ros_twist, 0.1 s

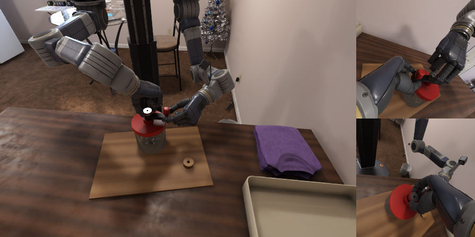R 544 -76 175, 0 0 -100, -53 85 0, 27, tips 15 26 124, 24 68 125, 6 68 125, -10 40 65, -21 39 59. L 565 -19 152, -30 -86 -41, -95 33 0, 7, tips 15 -32 124, 15 -62 125, 6 -45 63, -10 -43 56, -22 -42 51. Base. Camera 1004 -111 556, -70 21 -68, 29 96 0

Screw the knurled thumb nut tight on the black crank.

right_twist: {linear: {x: 0.000, y: -0.003, z: -0.003}, angular: {x: 0.00, y: 0.00, z: 0.00}}
right_gripper: {position: 0.006}
right_thumb: {thumb_x: 0.021, thumb_y: 0.130, thumb_z: -0.085}
right_index: {index_x: -0.003, index_y: -0.072, index_z: -0.035}
right_middle: {middle_x: 0.000, middle_y: -0.070, middle_z: -0.037}
right_ring: {ring_x: 0.000, ring_y: 0.000, ring_z: 0.000}
right_little: {little_x: 0.000, little_y: 0.000, little_z: 0.000}
left_twist: {linear: {x: 0.000, y: 0.000, z: 0.000}, angular: {x: 0.00, y: 0.00, z: 0.00}}
left_gripper: {position: 0.000}
left_thumb: {thumb_x: 0.000, thumb_y: 0.000, thumb_z: 0.000}
left_index: {index_x: 0.000, index_y: 0.000, index_z: 0.000}
left_middle: {middle_x: 0.000, middle_y: 0.000, middle_z: 0.000}
left_ring: {ring_x: 0.000, ring_y: 0.000, ring_z: 0.000}
left_little: {little_x: 0.000, little_y: 0.000, little_z: 0.000}
cmd_vel: {linear: {x: 0.000, y: 0.000}, angular: {z: 0.00}}
